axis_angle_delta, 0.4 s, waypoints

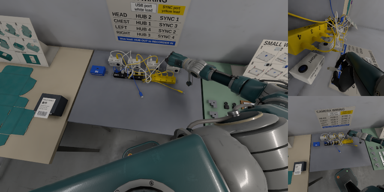R 579 -368 113, 81 -33 -49, 38 93 0, 2, tips 17 35 106, 19 58 108, 6 45 63, -10 43 56, -22 42 51. Base. Head -18 65. Camera 110 -24 741, 39 -13 -91, -31 -95 0

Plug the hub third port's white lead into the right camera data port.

position: 0.3 0.2 -0.9; gripper: 0.0; thumb: 0.2 1.6 -0.9; index: 0.2 -1.6 -1.0; middle: 0.0 0.0 0.0; ring: 0.0 0.0 0.0; little: 0.0 0.0 0.0
base: 0.0 0.0 0.0
